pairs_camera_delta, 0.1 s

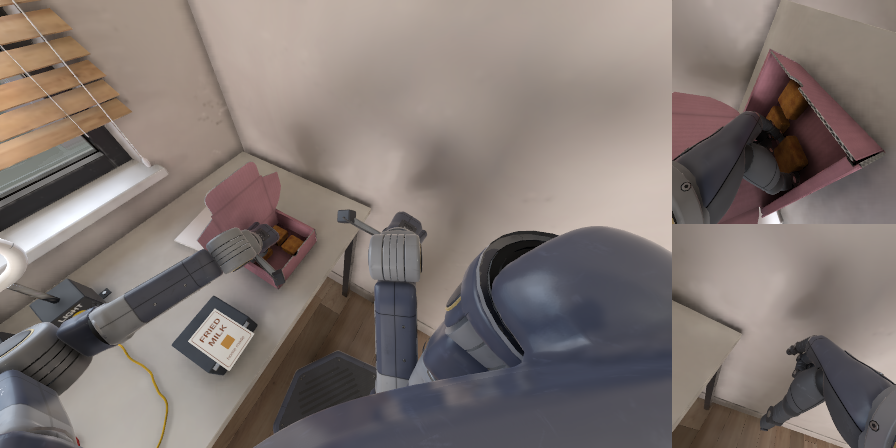R 130 38 557, -4 40 92, 59 -73 34, 72, tips 15 -12 123, 16 105 124, 6 44 75, -10 40 66, -22 39 60. L -216 79 663, -42 44 79, -48 63 -61, 32, tips 14 -13 124, 15 -76 125, 6 -45 66, -10 -42 59, -22 -41 53. Base. Camera 606, 0 -60 -80

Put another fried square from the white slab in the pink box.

R: position x=+0 y=+0 z=+0 rotation rx=+0.1 ry=+0.0 rz=+0.0 grip=-1 thumb thumb_x=+0 thumb_y=+0 thumb_z=+0 index index_x=+0 index_y=+0 index_z=+0 middle middle_x=+0 middle_y=-1 middle_z=+0 ring ring_x=+0 ring_y=+0 ring_z=+1 little little_x=+0 little_y=+0 little_z=+0 | L: position x=+0 y=+1 z=+0 rotation rx=+0.0 ry=+0.0 rz=+0.0 grip=+1 thumb thumb_x=+0 thumb_y=+2 thumb_z=+0 index index_x=+0 index_y=-1 index_z=+0 middle middle_x=+0 middle_y=+0 middle_z=+0 ring ring_x=+0 ring_y=+0 ring_z=+0 little little_x=+0 little_y=+0 little_z=+0 | base forward=+0 left=+0 turn_left=+0.0
